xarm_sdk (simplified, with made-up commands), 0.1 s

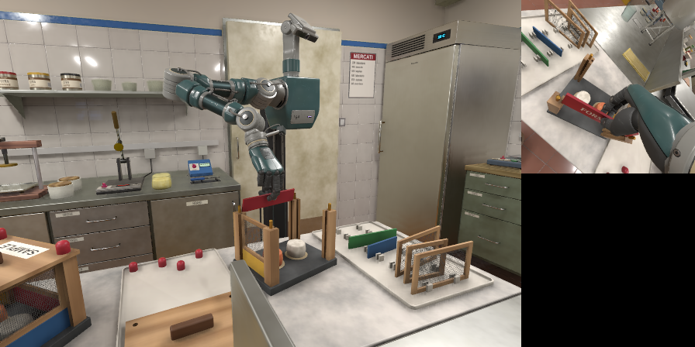R 404 -374 193, -14 -1 -99, 99 -1 -14, 1, tips 15 39 124, 24 54 126, 6 56 125, -10 42 56, -22 42 51. Base. Camera 1026 -809 406, -82 53 -19, 55 84 -2
arm.set_servo_cartesian([404.2, -374.4, 193.1, -171.7, 0.5, 89.3])
arm.set_gripper_position(10)
arm.move_thumb(14.7, 38.7, 124.4)
arm.move_index(23.8, 54.2, 125.8)
arm.move_middle(5.8, 55.5, 124.8)
arm.move_ring(-10.0, 42.0, 56.3)
arm.move_little(-21.8, 41.6, 51.3)
base.move(0.0, 0.0, 0.0)

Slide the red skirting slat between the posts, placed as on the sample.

arm.set_servo_cartesian([401.0, -374.5, 189.4, -177.2, 0.0, 89.3])
arm.set_gripper_position(0)
arm.move_thumb(16.3, 50.2, 120.4)
arm.move_index(22.2, 47.4, 123.3)
arm.move_middle(5.5, 51.2, 122.7)
arm.move_ring(-10.5, 41.5, 56.4)
arm.move_little(-21.1, 40.8, 52.0)
